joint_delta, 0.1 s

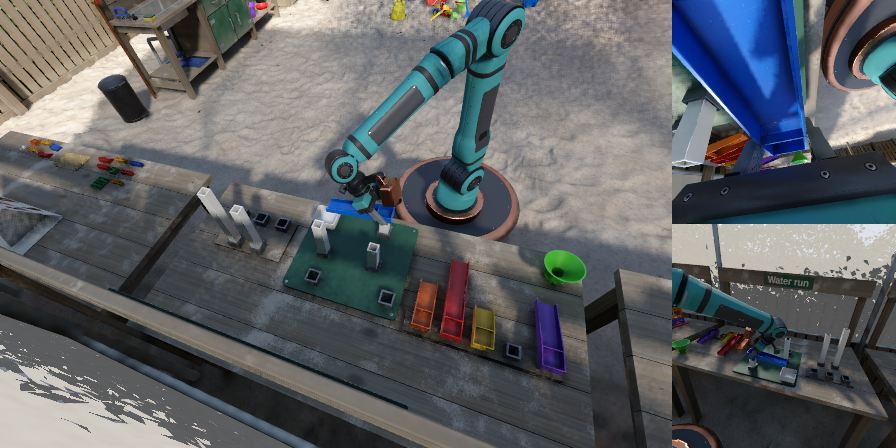R joints 35 2 115 28 87 -135, 525 -197 109, -3 59 -81, -100 -6 0, 50. Camera 1101 -25 893, -50 -31 -81, -40 91 -11

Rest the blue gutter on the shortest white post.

R498500501500498502488
